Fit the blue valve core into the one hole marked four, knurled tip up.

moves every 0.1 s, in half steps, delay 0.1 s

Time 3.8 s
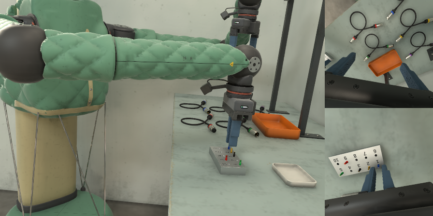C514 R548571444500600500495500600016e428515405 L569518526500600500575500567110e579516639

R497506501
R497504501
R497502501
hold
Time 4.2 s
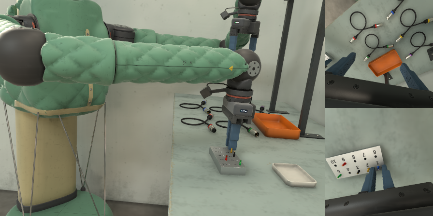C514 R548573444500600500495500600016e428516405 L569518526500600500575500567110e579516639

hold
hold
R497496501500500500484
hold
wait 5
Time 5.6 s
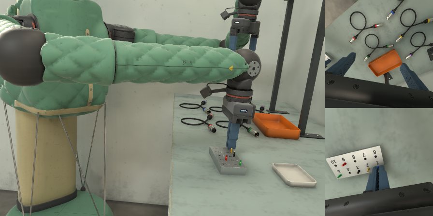C514 R548572444500600500495500600004e428516405 L569518526500600500575500567110e579516639

R499470497
R499472491
R497478478
R498482465
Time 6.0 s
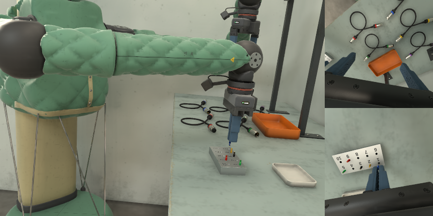C514 R549567443500600500495500600004e428513405 L569518526500600500575500567110e579516639

R500488453
R499494449
R500498447
R501502451
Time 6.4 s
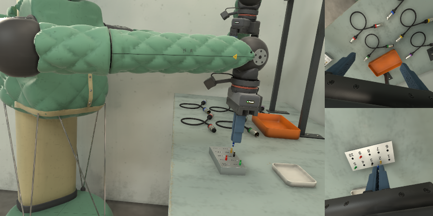C514 R549565433500600500495500600004e425512404 L569518526500600500575500567110e579516639

R500508460
R499512474e508508503
R499512485
R498508495
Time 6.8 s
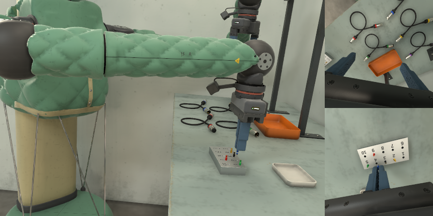C514 R549568426500600500495500600004e425513403 L569518526500600500575500567110e579516639

R496506499
hold
hold
hold
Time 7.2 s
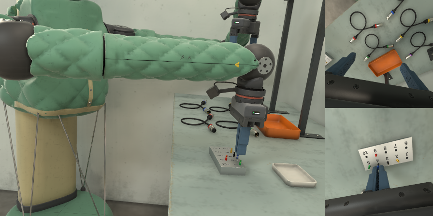C514 R549569425500600500495500600004e424513403 L569518526500600500575500567110e579516639

R497500501
R497502501
R497504501
R497504501
R497506501
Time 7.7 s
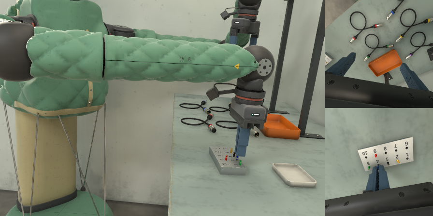C514 R549570425500600500495500600004e424514403 L569518526500600500575500567110e579516639

R498506499
R498508499
R498508499
R497506501
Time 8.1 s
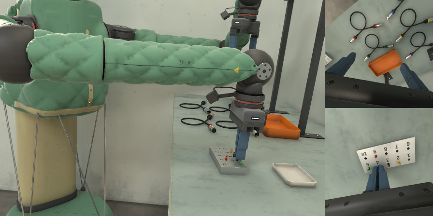C514 R549572425500600500495500600004e424515403 L569518526500600500575500567110e579516639

R497504501
hold
hold
R498500499500500500512
hold
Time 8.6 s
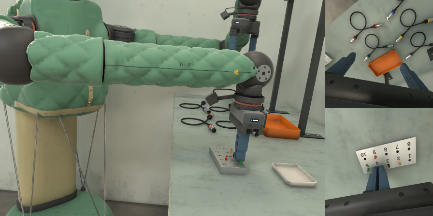C514 R549573425500600500495500600004e424516403 L569518526500600500575500567110e579516639

hold
hold
R497488501
R497476501
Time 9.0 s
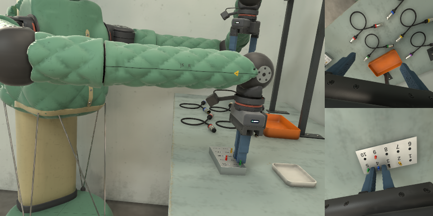C514 R549574425500600500495500600016e425516403 L569518526500600500575500567110e579516639

R497462501
R497446501
R496428501e511468506 Le503504492
R496408501e510456508
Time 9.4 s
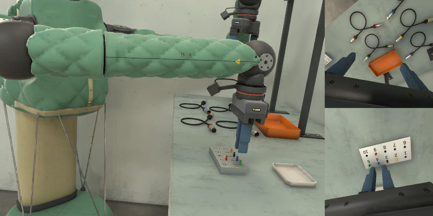C514 R549563425500600500495500600016e424511403 L569518526500600500575500567110e579516639

R498408499500500500540e511460510
R497422501500500500540e516472510
R497450501500500500540e514486509 Le501504496
R498474499500500500536
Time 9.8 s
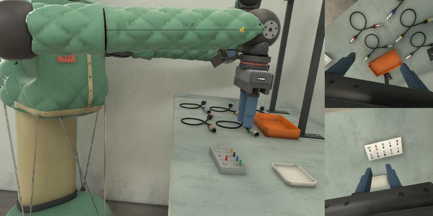C514 R549548425500600500495500600045e425504404 L569517526500600500575500567110e579516639

hold
hold
hold
hold
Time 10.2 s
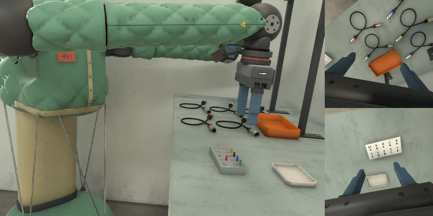C514 R550547425500600500495500600070e425503404 L569518526500600500575500567110e579516639

hold
hold
hold
hold
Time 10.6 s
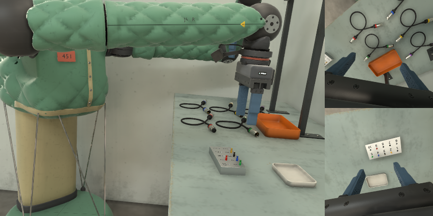C514 R549547425500600500495500600070e425503404 L569518526500600500575500567110e579516639

hold
hold
hold
hold
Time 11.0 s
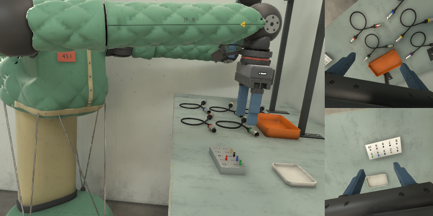C514 R549547425500600500495500600070e425503404 L569518526500600500575500567110e579516639

done
